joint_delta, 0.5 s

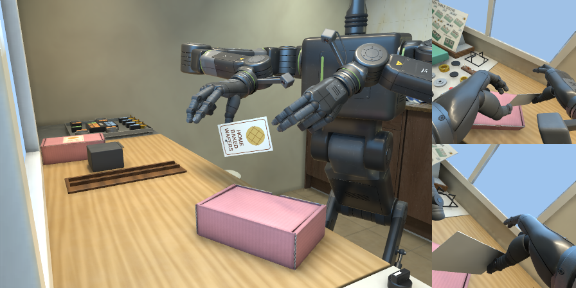R joints 97 35 -99 114 22 -80 91, 572 -103 1073, 53 -6 -85, 85 -2 53, 96, tips 20 -13 122, 24 106 124, 6 106 125, -10 40 66, -21 39 60. L joints 70 41 -65 125 35 -69 118, 489 25 1088, 26 -74 -62, -94 -33 0, 31, tips 15 -24 124, 23 -69 126, 7 -70 125, -10 -40 66, -22 -39 59. Torso joints 317. Base. Camera 1127 376 1223, -74 -62 -24, -64 77 -3

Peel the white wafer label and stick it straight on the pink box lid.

Rt501499499i500499500m500500500r500500500l500500500 L489474488483469499507493t500496500i500502500m500501500r500500500l501500500 B500500500
